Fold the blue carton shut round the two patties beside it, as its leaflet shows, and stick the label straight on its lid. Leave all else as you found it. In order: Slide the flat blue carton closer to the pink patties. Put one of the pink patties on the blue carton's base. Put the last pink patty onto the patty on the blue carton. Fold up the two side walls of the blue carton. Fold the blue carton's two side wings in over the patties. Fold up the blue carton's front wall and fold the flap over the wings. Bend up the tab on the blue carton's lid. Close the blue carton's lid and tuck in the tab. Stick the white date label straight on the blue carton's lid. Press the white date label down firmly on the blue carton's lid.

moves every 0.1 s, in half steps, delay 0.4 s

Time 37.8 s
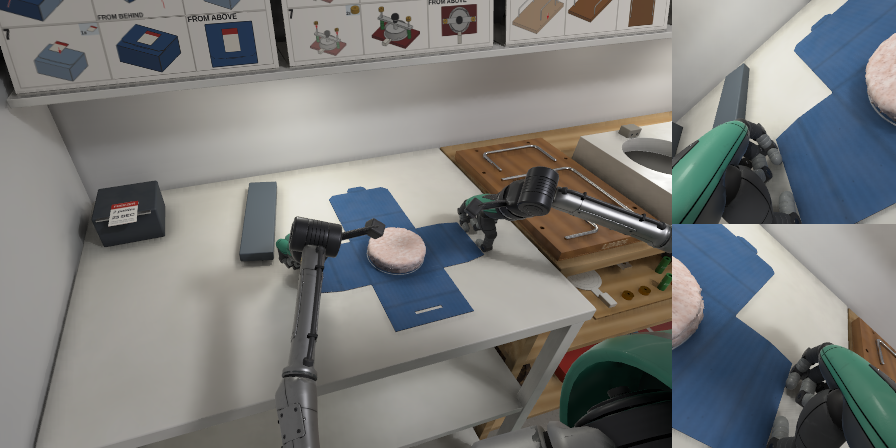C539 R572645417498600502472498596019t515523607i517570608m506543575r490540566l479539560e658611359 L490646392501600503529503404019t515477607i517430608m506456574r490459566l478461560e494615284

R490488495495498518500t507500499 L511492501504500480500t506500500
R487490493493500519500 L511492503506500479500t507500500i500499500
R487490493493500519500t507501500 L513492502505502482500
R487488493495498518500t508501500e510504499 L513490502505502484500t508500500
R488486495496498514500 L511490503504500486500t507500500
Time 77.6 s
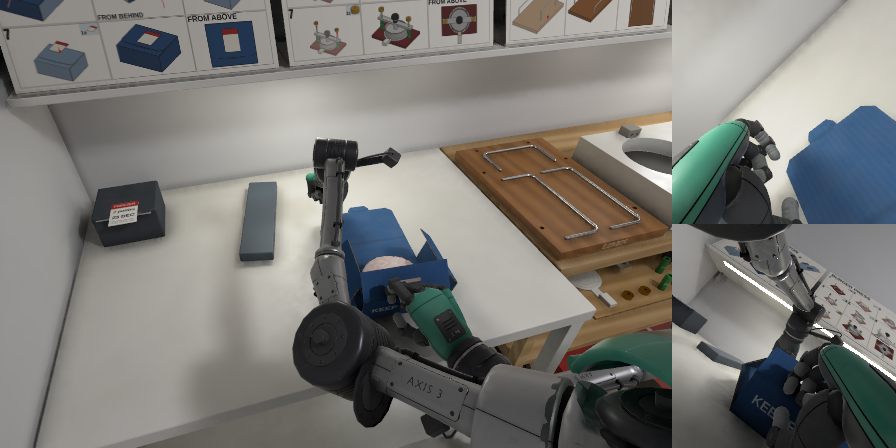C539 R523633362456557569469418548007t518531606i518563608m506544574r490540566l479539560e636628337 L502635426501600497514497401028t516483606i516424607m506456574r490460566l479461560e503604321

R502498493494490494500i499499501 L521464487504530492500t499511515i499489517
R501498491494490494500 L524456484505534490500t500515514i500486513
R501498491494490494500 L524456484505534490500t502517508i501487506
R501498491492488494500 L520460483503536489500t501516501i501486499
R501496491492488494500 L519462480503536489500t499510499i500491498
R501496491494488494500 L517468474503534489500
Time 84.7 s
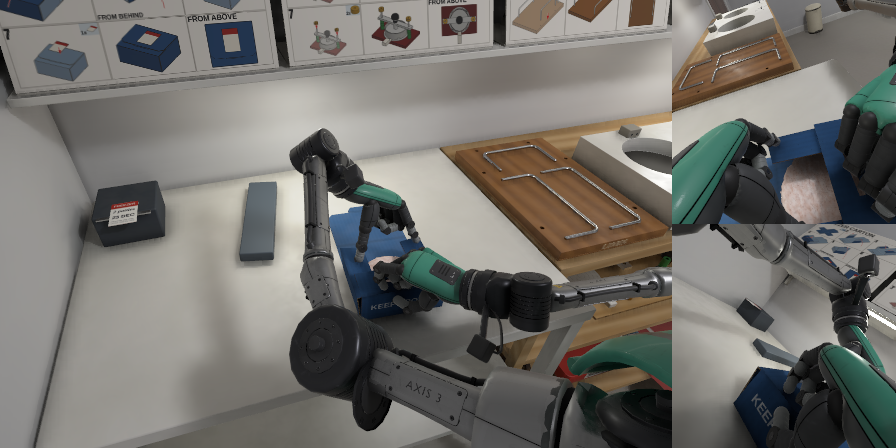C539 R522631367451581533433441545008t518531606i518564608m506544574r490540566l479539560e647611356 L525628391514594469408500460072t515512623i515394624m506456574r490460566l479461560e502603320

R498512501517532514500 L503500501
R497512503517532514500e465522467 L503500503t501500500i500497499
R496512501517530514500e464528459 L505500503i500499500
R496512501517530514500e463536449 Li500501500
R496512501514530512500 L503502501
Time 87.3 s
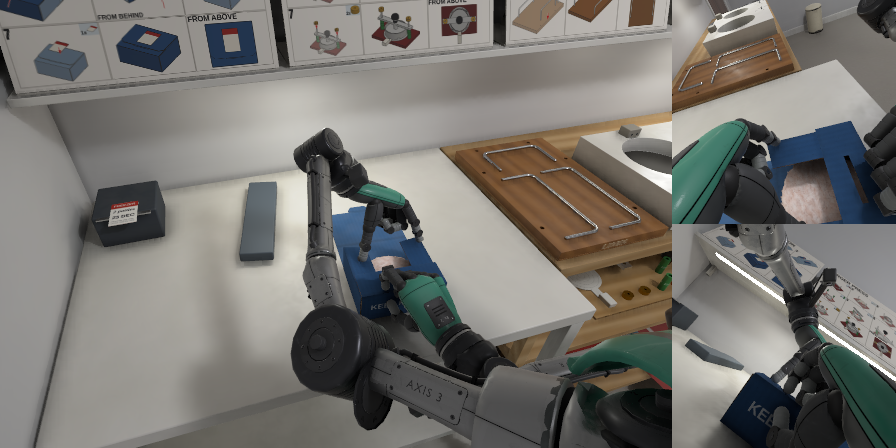C539 R521632368459557571471418549007t518531606i518563608m506544574r490540566l479539560e633625339 L527628392514594469408500460072t515512623i515394623m506456574r490460566l479461560e503604321

hold
Ri500495498
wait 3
Ri501495498
Lt500499499
hold
Lt500497500
Ri501494497 Lt500495502
Lt500495502
hold
Lt500498500
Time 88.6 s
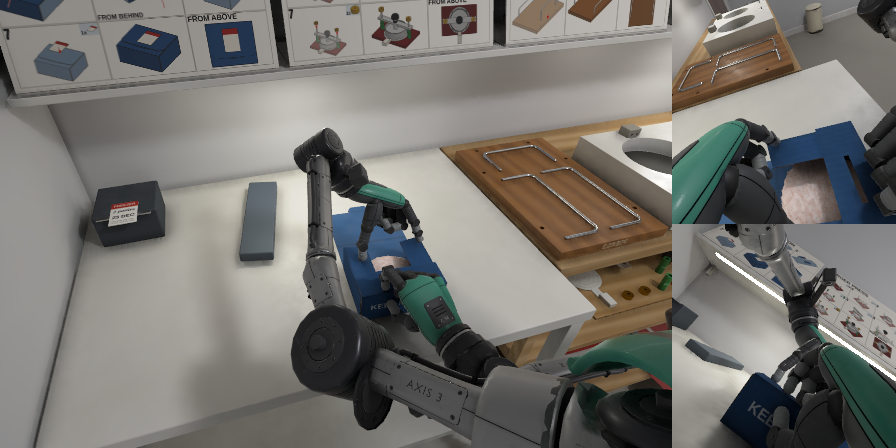C539 R521632368459557571471418549007t518531606i518563608m506544574r490540566l479539560e633625339 L527628392514594469408500460072t515512622i515394623m506456574r490460566l479461560e503604321

hold
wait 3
Ri501493497
hold
hold
hold
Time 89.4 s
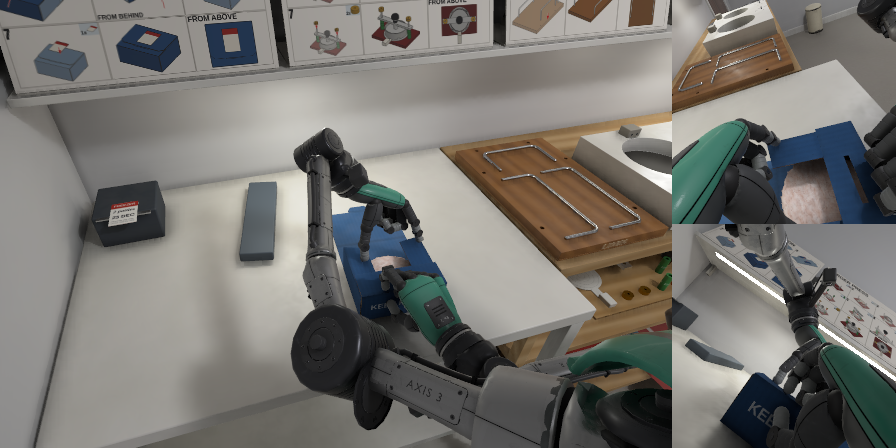C539 R521632368459557571471418549007t517532607i518563608m506544574r490540566l479539560e633625339 L527628392514594469408500460068t516508623i515394623m506456574r490460566l479461560e503604321

Rt499501501
hold
Lt499499500
hold
hold
Ri501493496
hold
hold
Rt499500500i501493497
hold
hold
Ri501493498
hold
hold
hold
Ri501494498
hold
Rt500501500
hold
Ri501494499
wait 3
Ri500495499 Lt500500501
Lt500500501
Rt499502499
L499498503t500493502i500508502
L493476513501494502500t500488501i500515502
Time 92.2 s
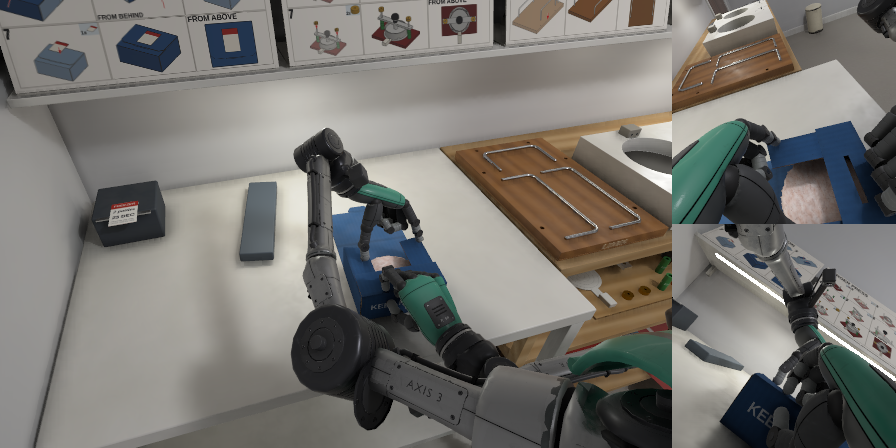C539 R521632368459557571471418549007t518531607i518562608m506544574r490540566l479539560e633625339 L527628392514594469408500460068t515508623i515394623m506456574r490460566l479461560e503604321

Rt500501500 L489454526503488503500t500488498i500517496
Ri500496499 L483464534505478503500t500491495i500513491
L481490539506470505500t499492489i500511484
L479504540506466506500t500490484i501509487
L479506540507464508500t500493489i500503493e488496489
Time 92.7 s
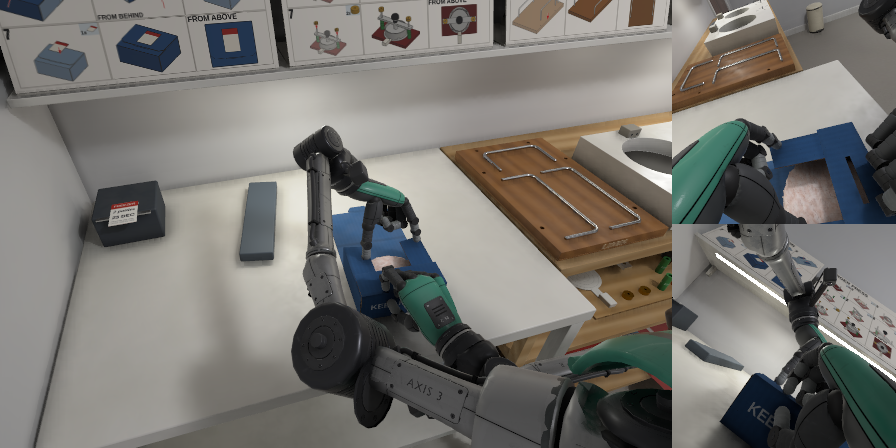C539 R521632368459557571471418549006t517532606i518562608m506544574r490540566l479539560e633625339 L526626393514594469409499458058t516502625i515403625m506456574r490460566l479461560e503603321

L479508540509464508500t500495493i500502498e488496487
Rt501500500 L478508538509466508500t500498499i500502499r500500499
L479506540509466508500t500492499i501508498m500500498r500500498l500500498
L479508540507464508500t500500499i500501500m500501500r501500500l500501500
L480510538507464508500t501494498i501506499m500500498r500500499l500500499
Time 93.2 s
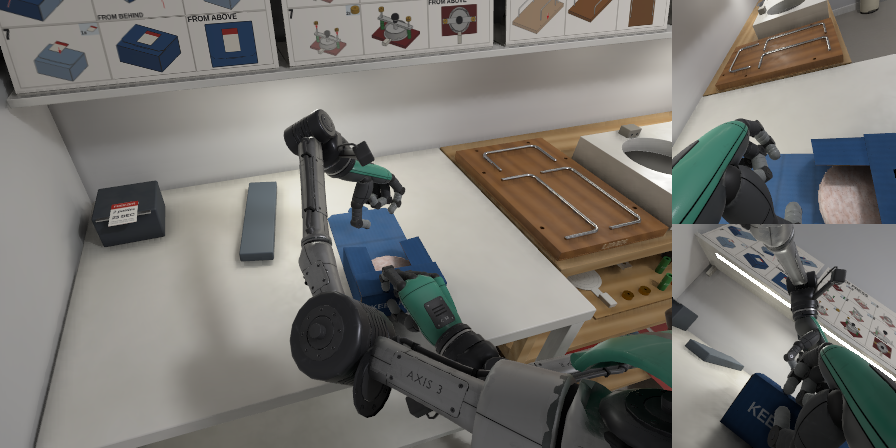C539 R521632368459557571471418549006t517532606i518562608m506544574r490540566l479539560e633625339 L522622403516596478424498435031t516485609i516423608m506456574r490460566l479461560e502600322

L480514538507466508500t500503499i499496501m500500501r500500501l500500501
Rt500499501i500496500 L478516538505466509500
L478520536503464510500
Ri500497500 L479524534503464510500t500501500i500499500
L479528534501466510500
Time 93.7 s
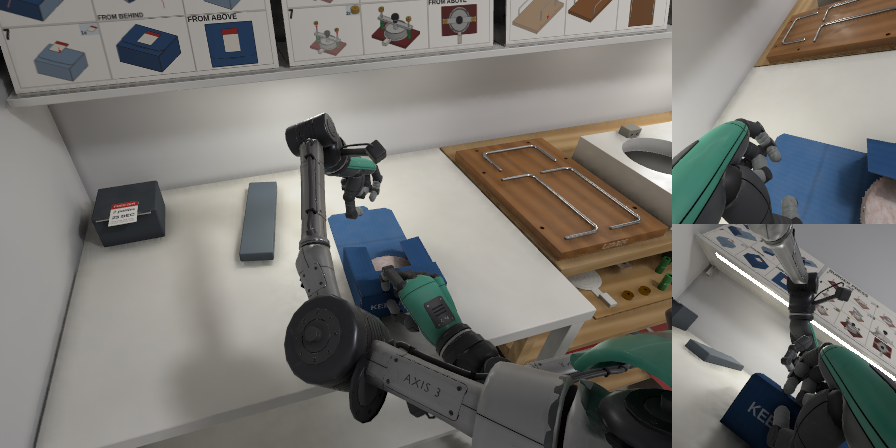C539 R521632368459557571471418549006t518532606i518562607m506544574r490540566l479539560e633625339 L516624414514598490449498414024t516480607i517427607m506457574r490460565l479461559e501600321

L479528534499466511500
L479528534499464511500
L477530534499464511500
L478530532499468511500
L486518521500478508500
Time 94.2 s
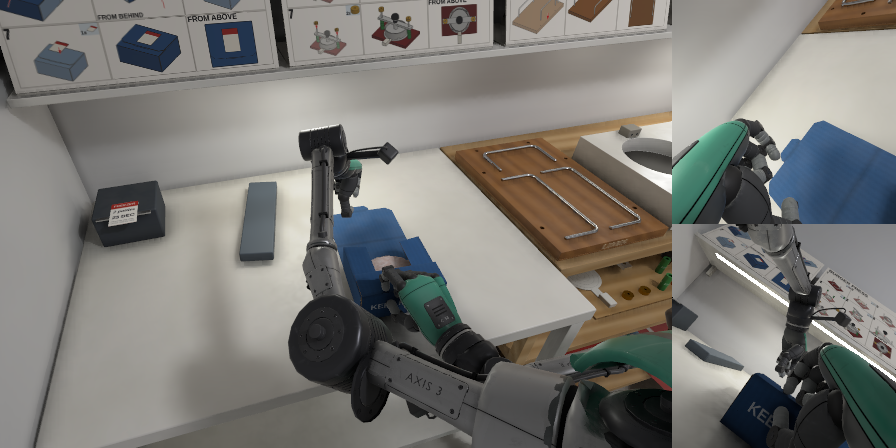C539 R521632368459557571471418549007t518531607i518562608m506544574r490540566l479539560e633625339 L510629424508600496480498402028t516483606i516424608m506456574r490460566l478461559e502601322

hold
hold
L500502500
Ri500498500
Rt499500499
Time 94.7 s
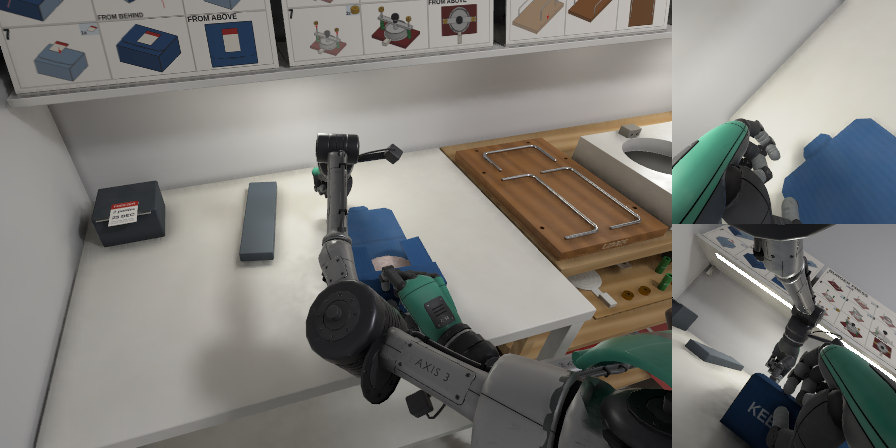C539 R521632368459557571471418549007t518531607i518562608m506544574r490540566l479539560e633625339 L505636432501600497509497400028t516482606i516424608m506456574r490460566l478461559e507601327

L500504500
L501504502
hold
hold
Rt501500501
hold
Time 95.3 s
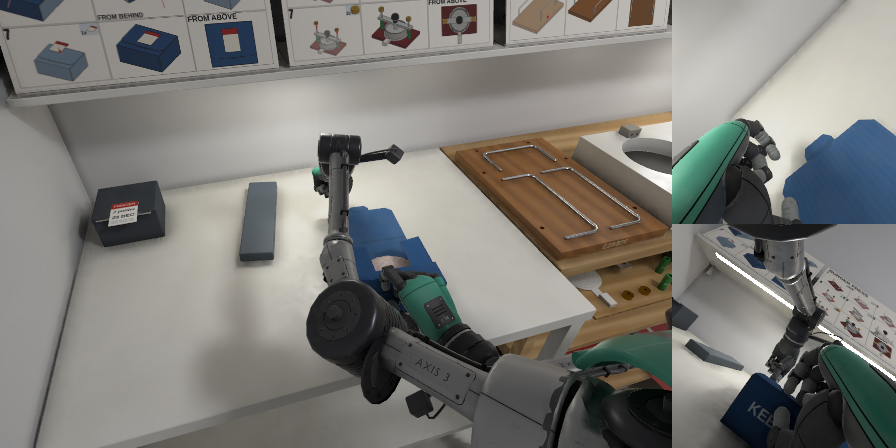C539 R521632368459557571471418549007t517531606i518562607m506544574r490540566l479539560e633625339 L505636432500600497510497401028t516482606i516424608m506456574r490460566l478461559e507601327

L499512503496500499500
Ri500498501 L499536504491500499500
L500548506491498499500
L499544503
L499528498498500501500
L500514492
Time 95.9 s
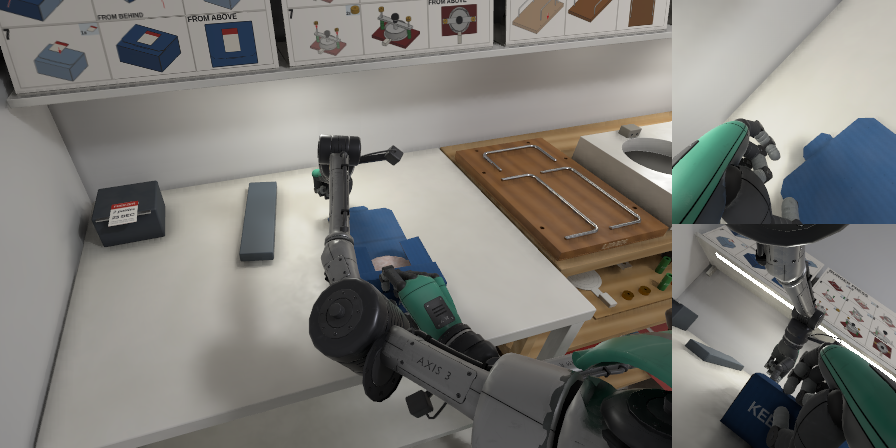C539 R521632368459557571471418549007t518531607i518562607m506544574r490540566l479539560e633625339 L505638433500600495509495401028t516482606i516424608m506456574r490460566l478461559e507601327

L502508485
L503508482
L502506487
L500506492
Li500501501
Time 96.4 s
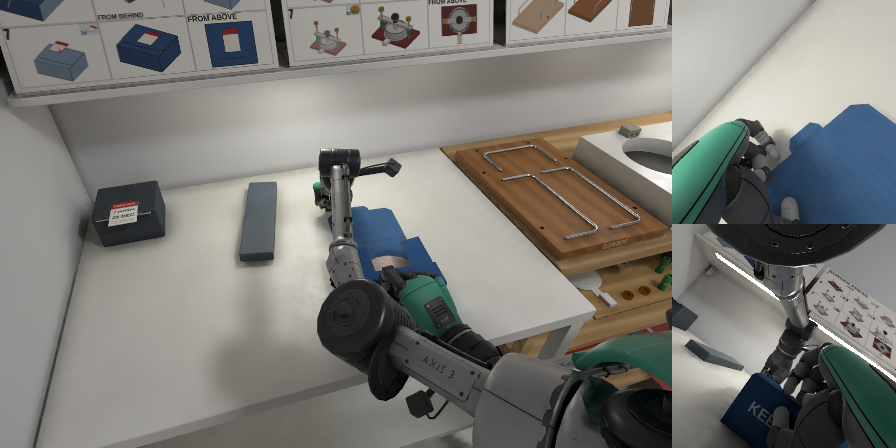C539 R521632368459557571471418549007t518531607i518563608m506544574r490540566l479539560e633625339 L505646432501600492510492401027t516482606i516424607m506456574r490460566l478461559e510603329

Li500502501
L499508498i500503501
L499504498
L499494496i500504501
L498484494
L498476494
L500474494500500500500i501506499
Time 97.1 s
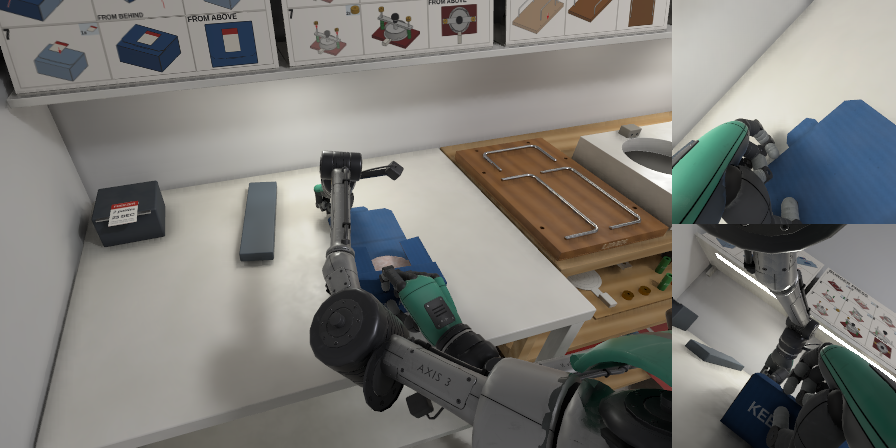C539 R521632368459557571471418549007t518531607i518563608m506544574r490540566l479539560e633625339 L506645430501600492510492401029t516482606i516422607m506456574r490460566l478461559e508604326

L502474493502500499500i501507499
L501476489506500500500i501508498e481494481
L500478487513500500500i501509498e473500468
L502480485517500501500i501509497
L503482482520500502500i502510497
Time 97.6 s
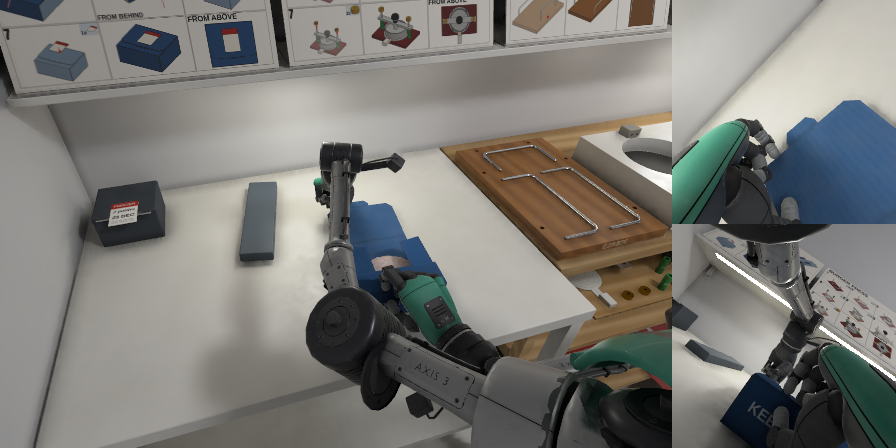C539 R521632368459557571471418549007t518531607i518562608m506544574r490540566l479539560e633625339 L506640429500600492510492401029t516482606i515420609m506456574r490460566l478461559e507603326

L502484480521500502500i502511496
L502486479524500503500
L502488479526500502500i502510497
L504490478526500502500i501510497
L503492476526500502500
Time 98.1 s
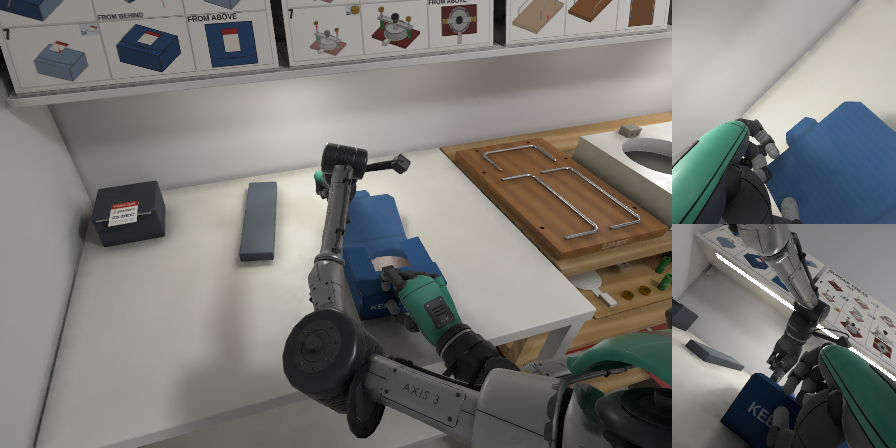C539 R521632368459557571471418549007t518531607i518562608m506544574r490540566l479539560e633625339 L506634427499600507510508401029t516482606i516421609m506456574r490460566l478461559e500603318

L504494474528500504500i501509498
Ri500499501 L504496472530500503500
L504498472530502503500
L504494484520502502500i501507499
L500486513496500499500
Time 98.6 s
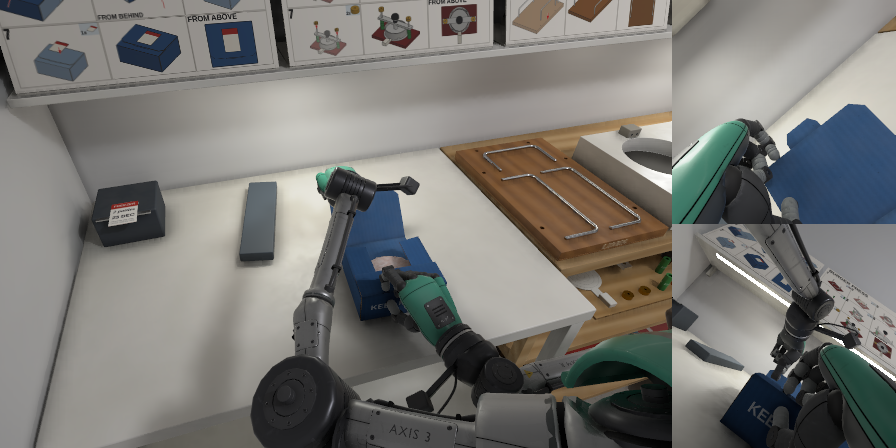C539 R521632368459557571471418549007t518531607i518562608m506544574r490540566l479539560e633625339 L507629423496594533510533406027t516482606i516424606m506456574r490460566l478461559e494605304

L501482535476500497500
L509488541469500495500i500499501
L516500537467500496500i499494502
L516506533468500497500i499493502
L516508533468500497500
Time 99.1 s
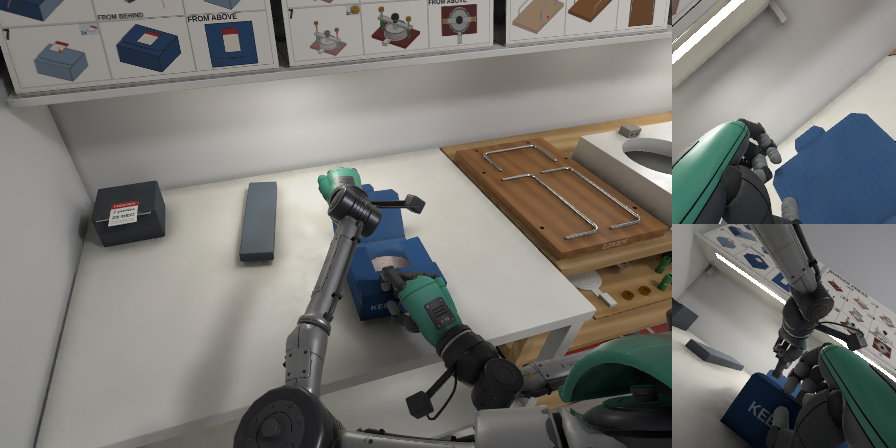C539 R521632368459557571471418549007t518531607i518563608m506544574r490540566l479539560e633625339 L507625421495589544510545411024t516482606i517431606m506456574r490460566l478461559e491605295

L518512532470500497500
L518512532470500497500
L516512533468500497500
L515510527474500498500
L509504514
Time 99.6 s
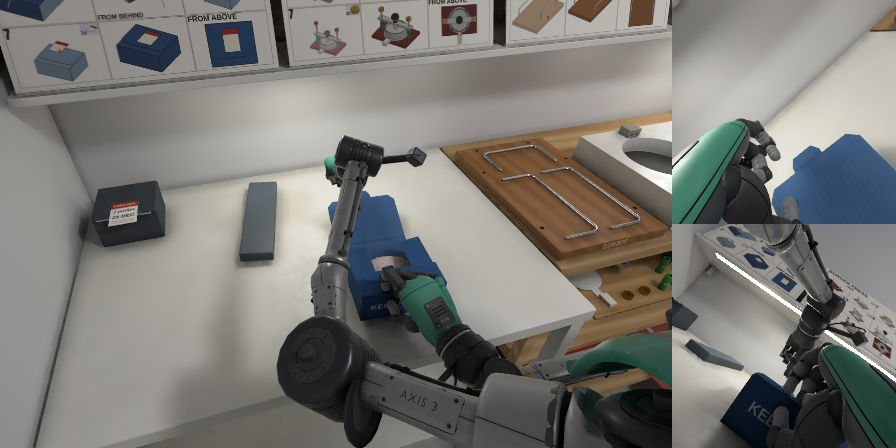C539 R521632368459557571471418549007t518531607i518563608m506544574r490540566l479539560e633625339 L512626430499599515510515402027t516482606i516424608m506456574r490460566l478461559e499603316

L499502504498500501500
Ri499498500
hold
L499512503498500501500
L494534508494498500500
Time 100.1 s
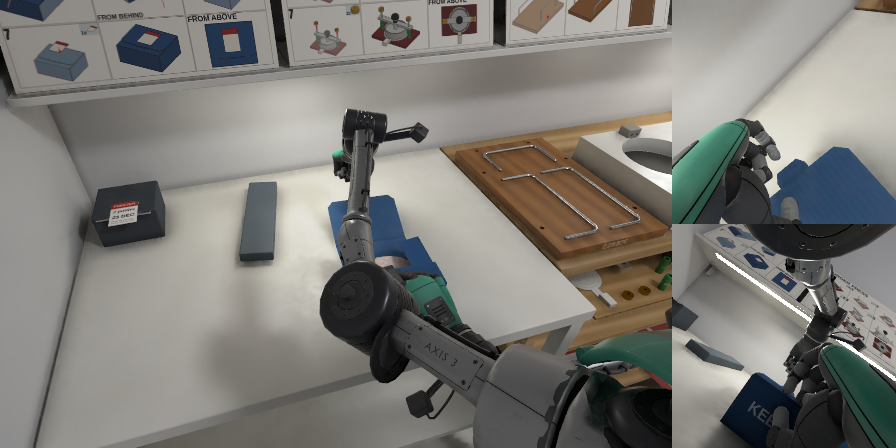C539 R521632368459557571471418549007t518531607i518563608m506544574r490540566l479539560e633625339 L515628435501600495510495401027t516482606i516424608m506456574r490460566l478461559e510598331

L495548510493498498500
L497544505
L500534494
L502522485e481510481
Rt499500499i500497500 L502520485503500501500
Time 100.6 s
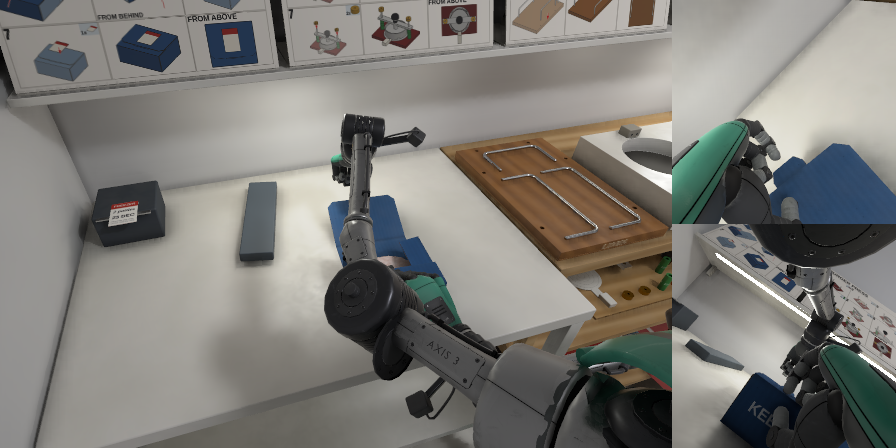C539 R521632368459557571471418549007t518531607i518563608m506544574r490540566l479539560e633625339 L514633436501600492511492401027t516482606i516424608m506456574r490460566l478461559e512598333

L500526494504500501500
L499532498506500500500
L498532501506500500500i500501499
Ri500497501 L497526499504500501500i499500500
Rt501500501 L501516496504500501500t500498500i500503499m500500499r500500499l501500499
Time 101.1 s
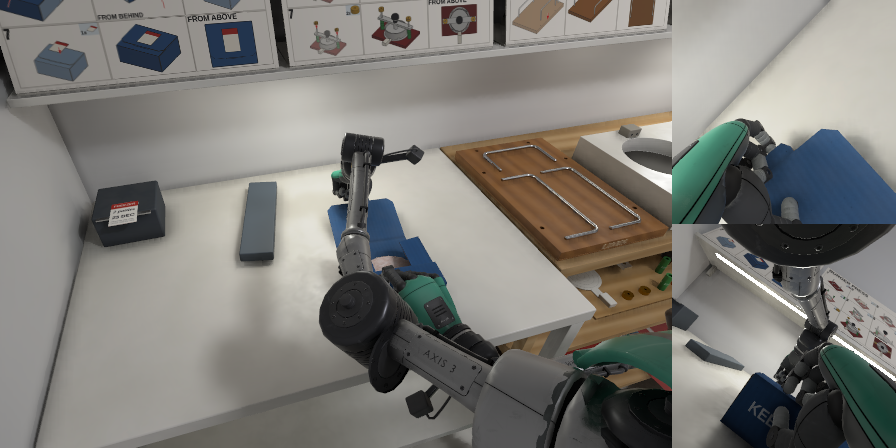C539 R521632368459557571471418549007t517531606i518563608m506544574r490540566l479539560e633625339 L515640434501600493511493401028t516482606i516423608m506456575r490460566l478461559e510601330

L500510494507500502500t501496500i501505499m500500497r500500497l501500497
L499506490511500501500t501497500
L500504487511500501500m500500497r500500497l501500497
L504500484508500500500m500500497r500500497
L503500482506500500500m500500497l500500498
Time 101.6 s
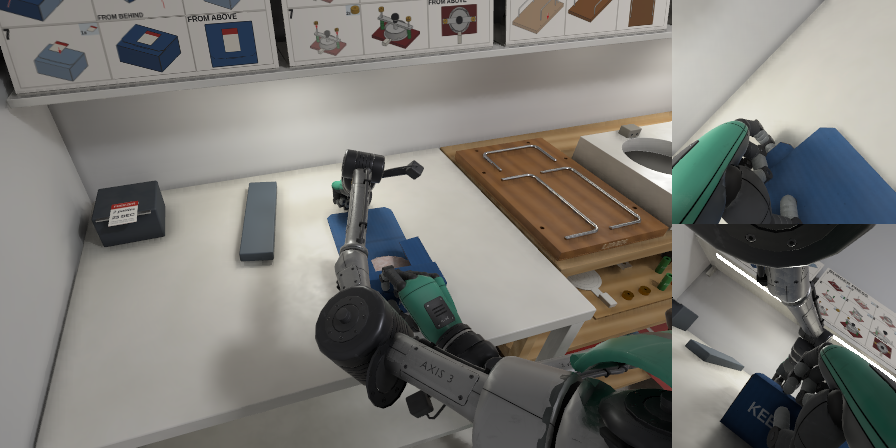C539 R521632368459557571471418549007t517531606i518562608m506544574r490540566l479539560e633625339 L515645434500600498511498401027t516480606i516421609m506456574r490460566l479461559e509605327

Ri500498500 L503500482m500500497r500500497l500500498
L502500485i501508498m500500497l500500498
L501502489m500500497r500499497l500499498
Rt499500500 L497498499m500500497l500499498
L494484514m500500497r500499498
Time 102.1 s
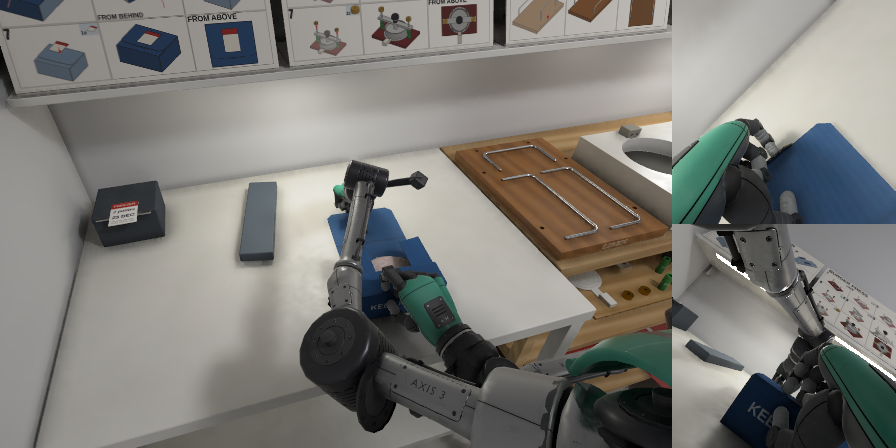C539 R521632368459557571471418549007t518531607i518562608m506544574r490540566l479539560e633625339 L516645431499600506510506401025t517477606i516418609m506456569r490460561l479461555e505607321

Rt499501500 L493464525497500499500m500499498r500499498l500499499
L494444527496500499500m500499498l500499499
L494432523496500499500t500505501i500499500m500501508r500501506l501501505
L498428513494500500500m500501508r500501507l501502506
L499442504494500500500l500501505
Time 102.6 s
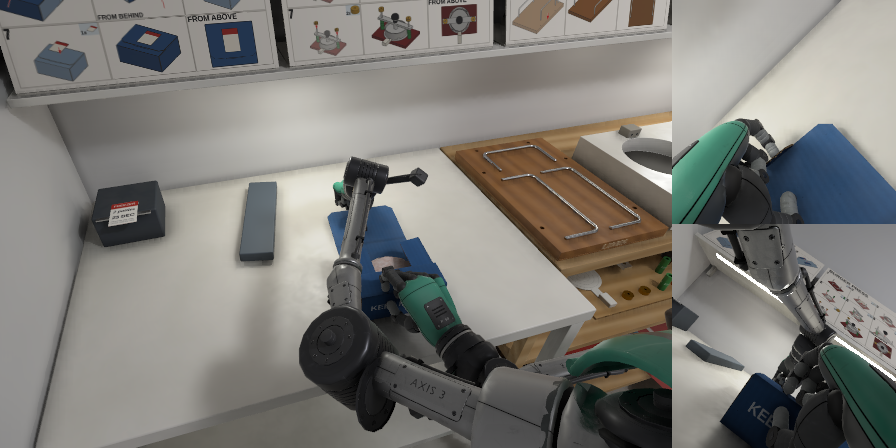C539 R521632368459557571471418549007t518531606i518562608m506544574r490540566l479539560e633625339 L515642432499600505510505401023t517477606i516423608m506456564r490459557l479460552e505607321

L501470502496500499500m500500505
Lr500500502l500500502
hold
Lr500500502
L499520503l500500501
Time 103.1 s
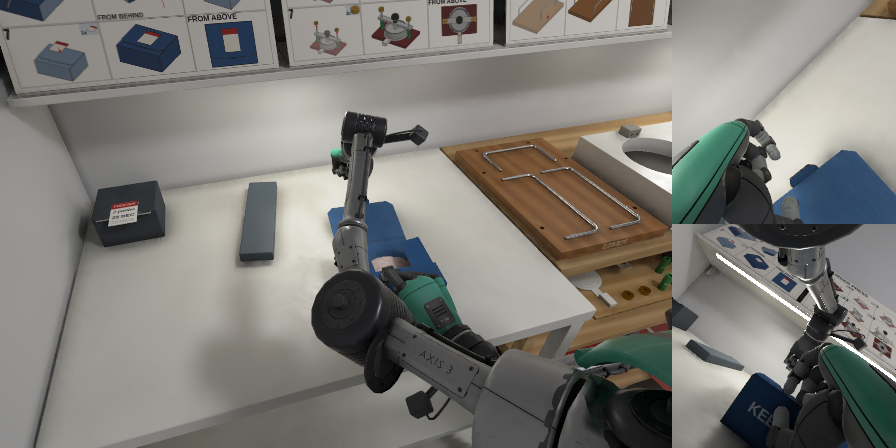C539 R521632368459557571471418549007t518531606i518563608m506544574r490540566l479539560e633625339 L514626435500600501510501401027t517482607i516424608m506457571r490460563l479461557e508599329

L500560508
L499584511
L499580509
L499560503
L501540497
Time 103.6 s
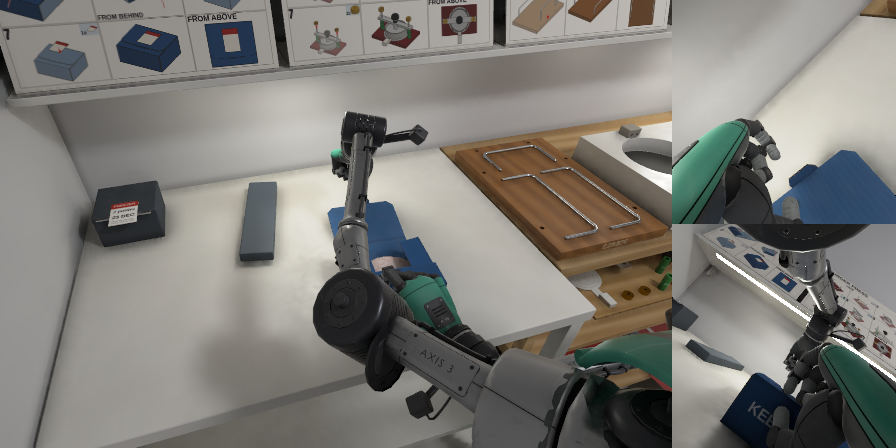C539 R521632368459557571471418549007t518531606i518563608m506544574r490540566l479539560e633625339 L514629435500600500511500401027t517482607i516424608m506457574r490460566l479461559e509599329

L502522493503500501500e490506486
L500508487507500502500t499500500
Rt499500500 L501502483509500501500t499501500
L503502482513500500500
L504502484511500501500
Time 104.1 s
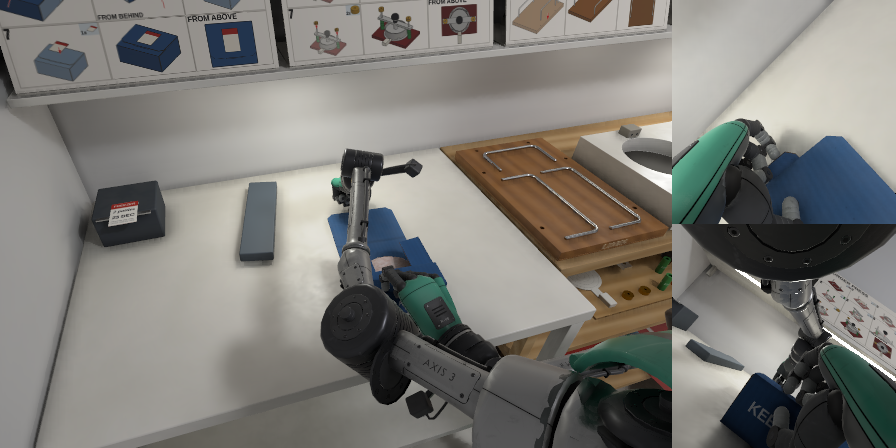C539 R521632368459557571471418549007t518532606i518563608m506544574r490540566l479539560e633625339 L515645436500600500510500401027t517482607i516424608m506457574r490460566l478461559e511605329

L504502484506500500500i500501500
L502504485500500500500t501502500
L502506485496500499500i500503499
L501506489493500498500t501503500
L500506494i500506499
